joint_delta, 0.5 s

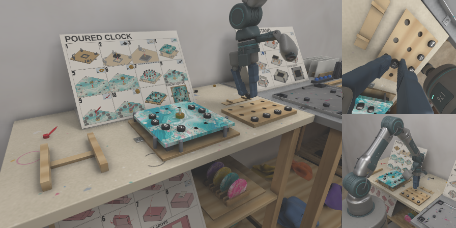R joints 24 41 106 -6 45 -105, 467 -217 55, -22 2 -98, -97 8 22, 20. Torso joints 212. Base. Camera 253 497 280, 57 -72 -39, -79 -62 -2

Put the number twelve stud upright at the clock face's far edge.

R373539384547580589480 B500500500
